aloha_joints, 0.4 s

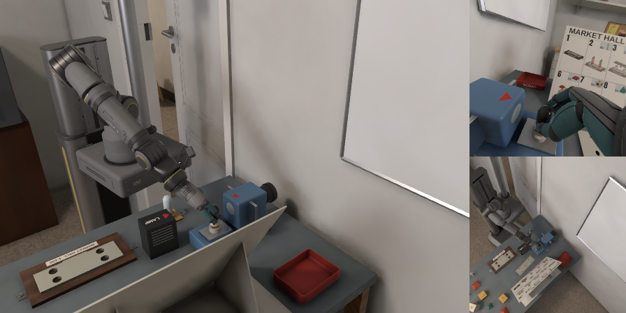R joints -110 -39 -122 119 -28 1 30, 532 -43 99, 18 51 -84, 94 -34 0, 17, tips 12 25 104, 18 54 105, 3 54 105. Torso joints 525. Base. Camera 1150 -589 700, -62 63 -47, 72 69 -3
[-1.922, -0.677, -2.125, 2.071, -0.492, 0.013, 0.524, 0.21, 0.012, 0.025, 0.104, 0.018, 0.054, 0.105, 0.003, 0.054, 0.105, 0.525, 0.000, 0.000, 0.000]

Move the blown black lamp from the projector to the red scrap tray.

[-1.892, -0.669, -2.088, 2.071, -0.489, 0.037, 0.524, 0.03, 0.016, 0.053, 0.092, 0.017, 0.036, 0.097, 0.004, 0.043, 0.100, 0.525, 0.000, 0.000, 0.000]
